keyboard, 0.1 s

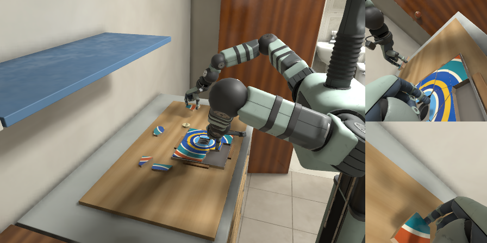R 47 565 1267, 1 100 -1, -78 1 62, 30, tips 13 10 105, 12 67 105, 6 37 53, -9 35 47. L 132 582 949, 3 97 22, 11 22 -97, 27, tips 12 -12 104, 13 -66 105, 5 -36 59, -8 -34 52. Base. Camera 639, 0 46 89, 100 0 0

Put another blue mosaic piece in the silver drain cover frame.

R> d4 s26 e5 x15 L> a7 r5 s13 q1 z2
